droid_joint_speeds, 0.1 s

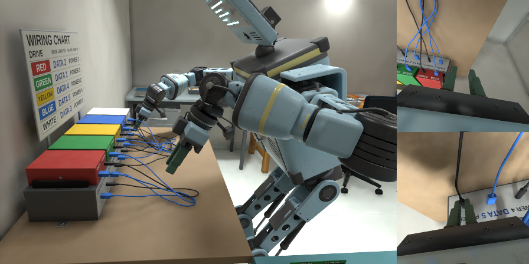R joints 108 51 -94 98 59 -61 56, 623 -291 860, 50 0 -87, 0 100 0, 11. L joints 103 87 -65 131 75 -78 45, 450 391 1003, 49 1 -87, 0 100 1, 28. Torso joints 403. Base. Camera 458 948 1288, -11 -93 -34, -99 10 5

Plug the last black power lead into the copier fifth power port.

[0.00, -0.06, 0.01, -0.12, 0.04, 0.02, -0.07, 1.00, 0.00, -0.01, 0.00, -0.01, 0.00, 0.00, 0.00, 0.75, 0.000, -0.004, 0.000, 0.00]
